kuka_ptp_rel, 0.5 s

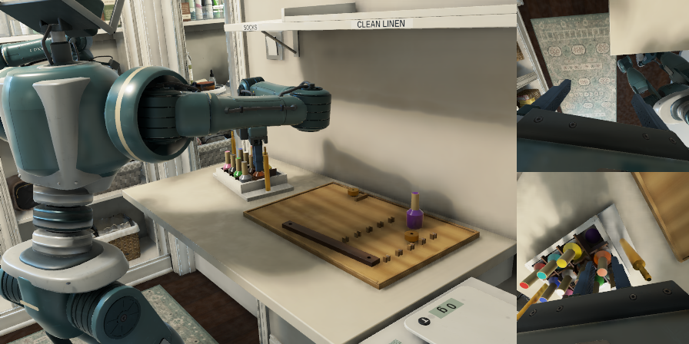R joints 82 39 -85 100 -96 90 110, 470 -153 75, 1 2 -100, -76 -65 -2, 30. L joints 146 74 -120 133 -63 98 -162, 290 282 231, 0 0 -100, -64 -77 0, 110. Torso joints 403. Base. Camera -594 -876 483, 78 53 -32, 54 -84 -8

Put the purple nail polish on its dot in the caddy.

R: PTP_REL {A1 4.73, A2 -0.31, A3 3.11, A4 -0.19, A5 4.59, A6 5.41, A7 0.25}
